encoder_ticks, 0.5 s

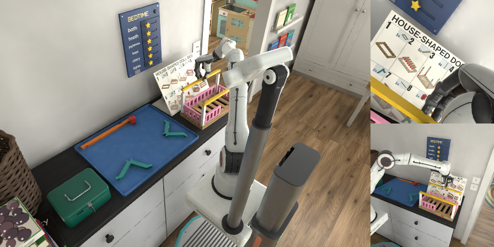R joints 50 31 74 20 60 -79, 610 -462 221, 5 0 -100, 100 -6 5, 12, tips 22 50 176, 34 83 178, 9 83 178, -14 61 80, -31 59 72. Torso joints 571. Base. Camera -237 675 1086, 49 -57 -67, -75 -66 2
2612,2398,2892,2277,2728,1145,12,22,50,176,34,83,178,9,83,178,-14,61,80,-31,59,72,571,0,0,2048

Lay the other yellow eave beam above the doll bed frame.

2612,2402,2907,2292,2709,1137,0,25,80,165,31,67,172,8,68,171,-15,61,79,-30,59,72,571,0,0,2048
